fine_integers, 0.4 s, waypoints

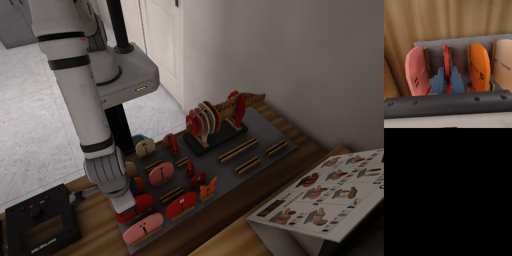R 550 -115 876, 0 0 -100, -100 1 0, 11. Base. Camera 853 -107 1495, -55 38 -74, 55 84 3
55035,-11519,87609,22101,-22317,-86,1069,0,0,0

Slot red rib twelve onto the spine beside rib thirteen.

55046,-11517,87685,22116,-22315,-60,0,-11,0,0
